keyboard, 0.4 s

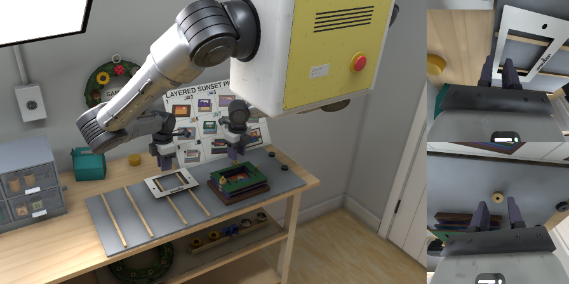R 95 757 1196, 0 100 0, 72 0 69, 36. L -166 750 1104, 0 100 0, 48 0 -88, 21. Base. Camera 814, 1 51 86, 100 -1 0

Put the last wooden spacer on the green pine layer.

R> f21 L> f22 w1
